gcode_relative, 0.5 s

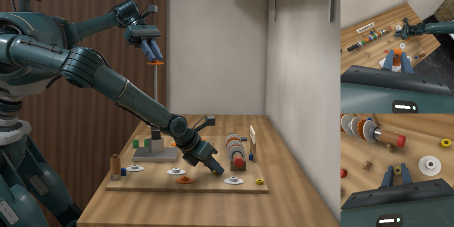R 643 -179 29, 58 41 -70, 58 -81 0, 21. L 448 8 341, 49 -49 -72, -71 -70 -1, 20. Base. Camera 608 -1625 453, -7 98 -18, 100 7 0

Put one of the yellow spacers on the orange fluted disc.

T1 G91 G1 X-0.3 Y0.2 Z0.0 A0.0 B0.0 C0.0 S0.0
T2 G91 G1 X-1.6 Y0.3 Z-93.2 A0.0 B0.0 C0.0 S0.0
